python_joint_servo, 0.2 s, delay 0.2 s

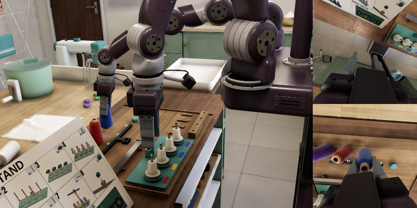R joints -15 80 9 34 0 49 0, 631 -35 120, 12 4 -99, 25 -97 0, 42. L joints 51 7 28 120 1 25 -41, 245 411 281, 1 0 -100, 18 -98 0, 46. Torso joints 904. Base. Camera -40 1059 650, 35 -86 -38, -93 -36 -4
right.servo_j([-0.260, 1.399, 0.154, 0.599, 0.006, 0.858, 0.000])
right.gripper.move(0.042)
left.servo_j([0.884, 0.122, 0.487, 2.089, 0.015, 0.438, -0.713])
left.gripper.move(0.046)
torso.move(0.904)
base.move(0.000, 0.000, 0.000)

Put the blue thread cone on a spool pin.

right.servo_j([-0.273, 1.322, 0.209, 0.669, -0.006, 0.808, 0.011])
right.gripper.move(0.033)
left.servo_j([0.886, 0.121, 0.488, 2.089, 0.017, 0.437, -0.717])
